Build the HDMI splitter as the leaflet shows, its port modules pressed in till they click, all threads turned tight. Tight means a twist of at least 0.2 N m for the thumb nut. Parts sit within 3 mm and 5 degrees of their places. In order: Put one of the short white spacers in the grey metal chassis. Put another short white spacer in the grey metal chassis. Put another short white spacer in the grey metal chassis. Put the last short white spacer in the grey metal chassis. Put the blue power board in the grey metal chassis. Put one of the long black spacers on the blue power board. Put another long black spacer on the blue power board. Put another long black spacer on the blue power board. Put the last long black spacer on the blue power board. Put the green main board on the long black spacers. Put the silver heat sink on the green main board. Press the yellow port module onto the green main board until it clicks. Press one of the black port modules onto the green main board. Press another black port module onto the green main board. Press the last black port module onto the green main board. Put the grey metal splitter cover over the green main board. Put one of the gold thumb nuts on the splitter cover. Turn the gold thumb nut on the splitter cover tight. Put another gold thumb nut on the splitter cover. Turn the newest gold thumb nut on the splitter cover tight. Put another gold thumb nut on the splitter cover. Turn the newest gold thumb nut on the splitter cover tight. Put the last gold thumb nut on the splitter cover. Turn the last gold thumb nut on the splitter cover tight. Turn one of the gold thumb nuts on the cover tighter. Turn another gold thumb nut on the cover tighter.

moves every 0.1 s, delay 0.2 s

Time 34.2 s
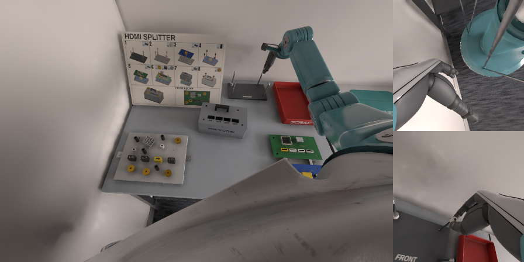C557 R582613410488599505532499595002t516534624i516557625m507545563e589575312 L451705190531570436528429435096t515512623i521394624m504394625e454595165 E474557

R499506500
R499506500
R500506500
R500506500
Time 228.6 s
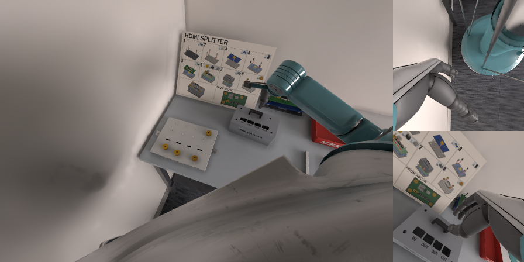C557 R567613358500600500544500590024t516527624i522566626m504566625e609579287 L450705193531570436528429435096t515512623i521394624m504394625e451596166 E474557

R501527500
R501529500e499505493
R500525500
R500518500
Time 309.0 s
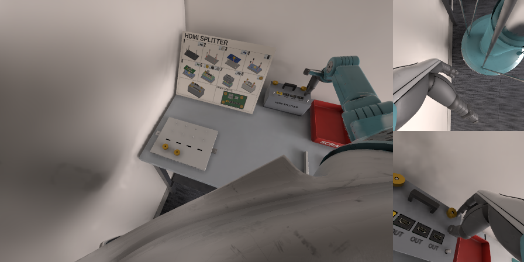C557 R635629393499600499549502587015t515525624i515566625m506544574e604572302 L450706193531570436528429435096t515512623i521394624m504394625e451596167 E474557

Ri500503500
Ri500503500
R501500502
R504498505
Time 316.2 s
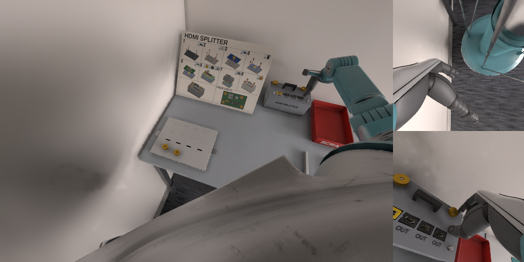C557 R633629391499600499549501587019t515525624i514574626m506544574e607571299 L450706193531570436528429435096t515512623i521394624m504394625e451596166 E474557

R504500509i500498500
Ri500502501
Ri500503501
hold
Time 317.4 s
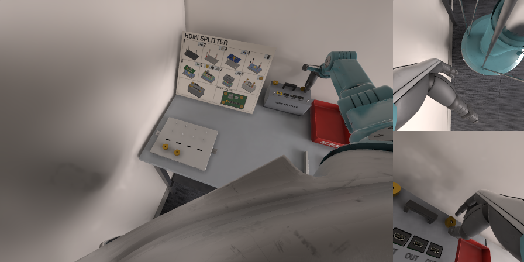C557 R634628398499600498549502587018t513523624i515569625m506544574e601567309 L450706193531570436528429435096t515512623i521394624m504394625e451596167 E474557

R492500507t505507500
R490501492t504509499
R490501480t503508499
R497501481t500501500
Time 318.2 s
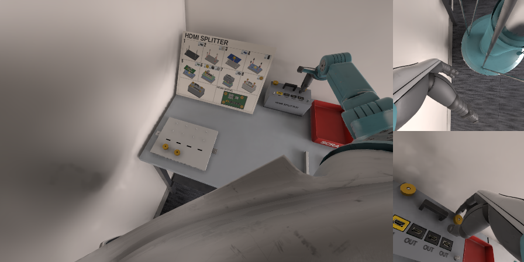C557 R630628395499600499549501587017t516526624i516573626m506544574e605571303 L450706192531570436528429435096t515512623i521394624m504394625e451596166 E474557

R507501489i499492498
R509500504i500491498
R513498519i501492499
R506498520i501499500
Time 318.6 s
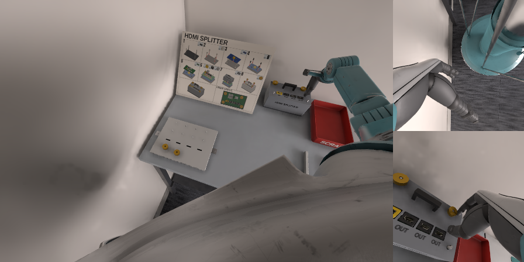C557 R634629391499600499549502587017t515525624i514570625m506544574e608571299 L450706193531570436528429435096t515512623i521394624m504394625e451596167 E474557

R495500513i500502501
R489500508
R488500509
R490501512
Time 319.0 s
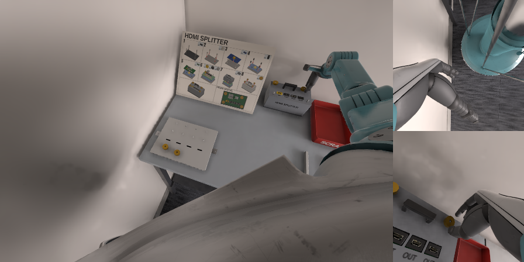C557 R635628397499600498549502587017t513523624i515568625m506544574e602567309 L450706193531570436528429435096t515512623i521394624m504394625e451596167 E474557

R493500513t505504500
R493501504t505508500
R492502491t504510499
R499502484
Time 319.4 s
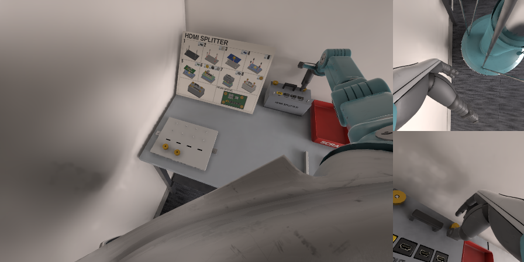C557 R632628401499600498549502587024t513518625i515569625m506544574e598566313 L450706193531570436528429435096t515512623i521394624m504394625e451596167 E474557

R507500486t499500500
R509499493
hold
hold
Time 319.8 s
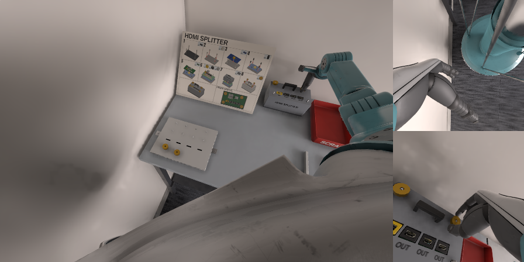C557 R631629397499600499549501587014t517527624i515569625m506544574e603570306 L450706193531570436528429435096t515512623i521394624m504394625e451596167 E474557

hold
R500501500501494499500
R500502500501489499500
R500501500501492499500
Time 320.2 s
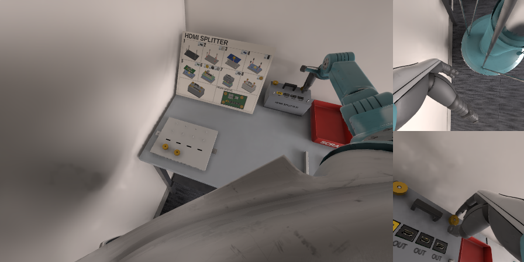C557 R632628396499600499549501587016t516525625i515569625m506544574e603569306 L450706193531570436528429435096t515512623i521394624m504394625e451596167 E474557

R500501500501497500500
hold
R500500500
Rt500503500i500497500
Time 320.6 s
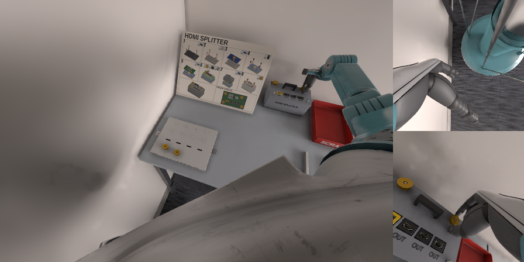C557 R632629396500600500540500592016t516525625i515569625m506544574e604569305 L450706193531570436528429435096t515512623i521394624m504394625e451596167 E474557

Rt500505500i500495500
Rt499505500i500495500
Rt500505500i500499500
Rt500504499i501494499
Rt501514496i502485496m500500498
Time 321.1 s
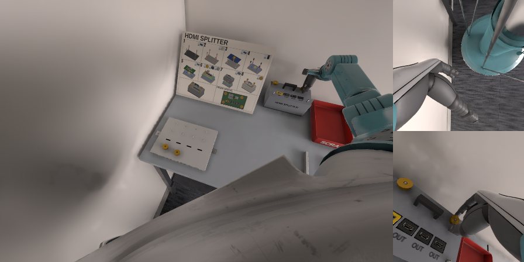C557 R632629396500600500540500592012t515528625i515567626m506544574e604569305 L450706193531570436528429435096t515512623i521394624m504394625e451596166 E474557

Rt502522492i504475491m500500497
Rt503525490i504473489m500500497
R499500500500501500500t503526490i504473489m500500497
R499500500500506500500m500500497
R498500501499512500500t503525491m500500497e498498502
R498500501500516500500m500500497
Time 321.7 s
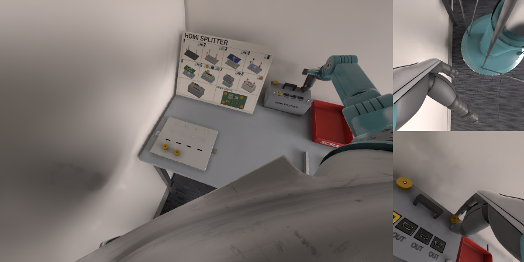C557 R632629396500600500541500591008t515531624i515564625m506544571e604569305 L450706193531570436528429435096t515512623i521394624m504394625e451596166 E474557

R498499501500516500500
R498500501500516501500m500500497
R498500501500516501500
R498499501500516500500t507525490i504475490m500500497
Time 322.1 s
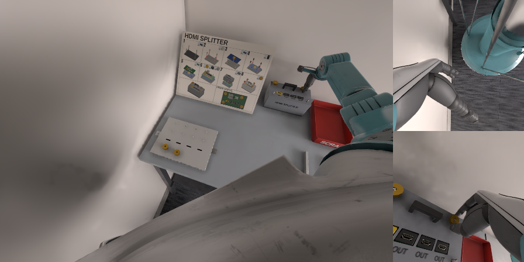C557 R632629396500600500558500582007t513531624i515564625m506544567e603570306 L450706193531570436528429435096t515512623i521394624m504394625e451596167 E474557

R498499501500516500500
R498500501500517500500
R498500501500517500500m500501499
R498499502500516500500
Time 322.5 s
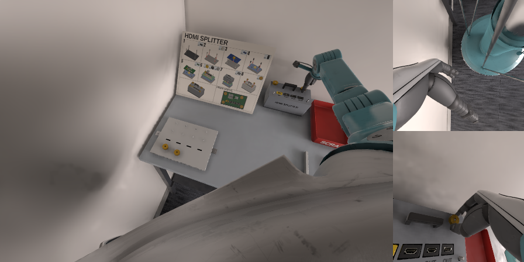C557 R632629396500600500575500566007t512531624i515564625m507544564e600570309 L450706193531570436528429435096t515512623i521394624m504394625e451596167 E474557

R498499502500515500500
R498499502501510500500t508525491
hold
hold
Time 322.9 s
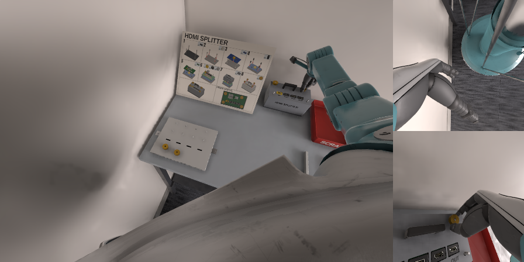C557 R632629396500600499588500548008t512531624i515563625m507545563e594569314 L450706193531570436528429435096t515512623i521394624m504394625e451596167 E474557

R498500502500506500500
R498500503500511500500
R498499503500508500500
Rt509526490i504476491
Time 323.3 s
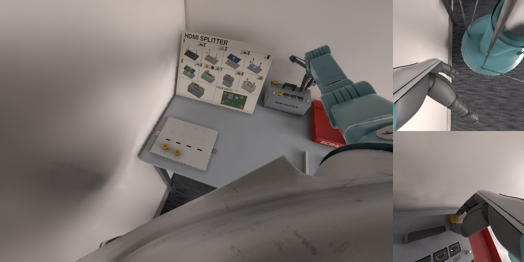C557 R632629396500600500591500542008t513531624i515563625m507545563e593568315 L450706193531570436528429435096t515512623i521394624m504394625e451596167 E474557

hold
hold
R500500501500500500500
hold
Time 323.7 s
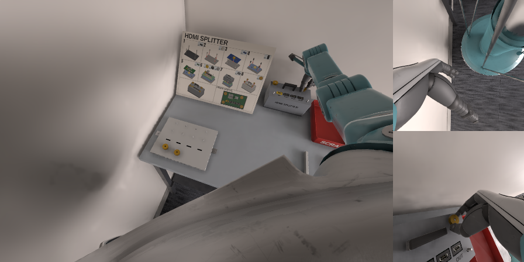C557 R632629396500600499594500535008t513531624i516563625m507545563e591567318 L450706193531570436528429435096t515512623i521394624m504394625e451596167 E474557

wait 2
Rt506516495i502486495
Rt501503499i500498499
Rt500499500i500501500
Rt500499500i500501500
Rt500499500i500502500
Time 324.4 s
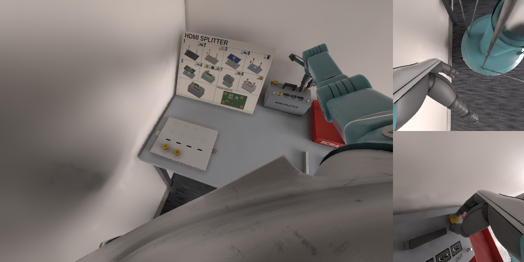C557 R632629396500600499594500535009t514530624i516563625m507545563e591567318 L450706193531570436528429435096t515512623i521394624m504394625e451596167 E474557

Rt501498500i500502500
Rt502494500i500506500m500499503
Rm500499507
Rt502497500i500503500m500498507
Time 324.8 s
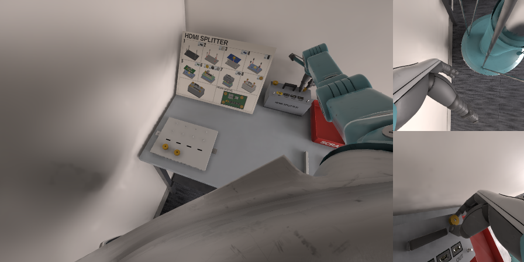C557 R632629396500600499594500535014t513527624i515566625m507545563e591567318 L450706193531570436528429435096t515512623i521394624m504394625e451596167 E474557

Rm500500506
Rm500500505
Rm500500502
Rm500500502
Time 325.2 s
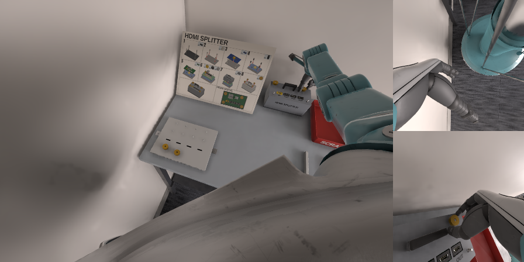C557 R632629396500600499594500535019t515523624i515571625m507543571e591567318 L450706193531570436528429435096t515512623i521394624m504394625e451596167 E474557

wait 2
R500500500501488500500
R499500500501474500500
R500499500500463500500
R500499500500457501500
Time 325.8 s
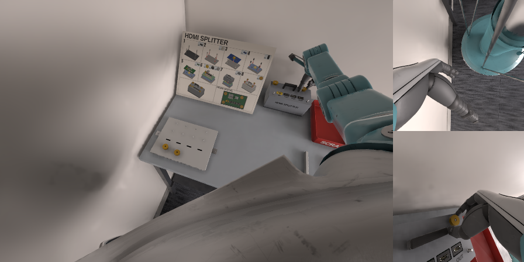C557 R632629396500600500591500541019t515523624i515571625m507543574e593568315 L450706193531570436528429435096t515512623i521394624m504394625e451596166 E474557

R500500500500455501500
R500500500500456500500
R501499501501461500500
R502499501500468500500
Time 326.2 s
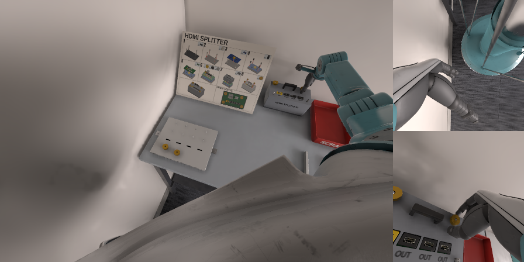C557 R632629396500600499553501585019t515523624i515571625m507543574e603570305 L450706193531570436528429435096t515512623i521394624m504394625e451596167 E474557

R501499501500480500500m500500501
hold
R499501499500498500500
hold
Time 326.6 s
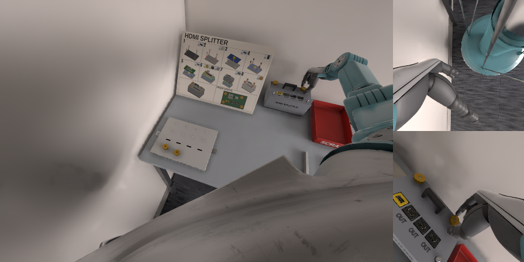C557 R632629396500600500511500599019t515523624i515571625m507543574e603566308 L450706193531570436528429435096t515512623i521394624m504394625e451596166 E474557

R500500500
hold
Rt500502500i500498500
Rt500505500i500495500
hold
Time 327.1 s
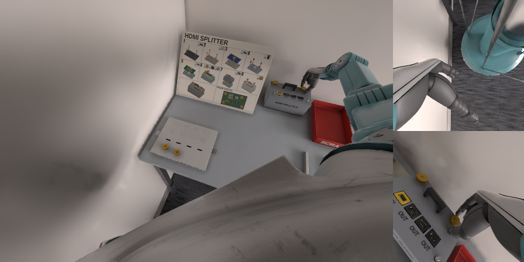C557 R632629396500600500509500600019t515523624i515571625m507543574e603566309 L450706193531570436528429435096t515512623i521394624m504394625e451596167 E474557

Rt500504500i500495500
Rt500504500i500495500
Rt500504500i499500500
Rt499500500i500498500
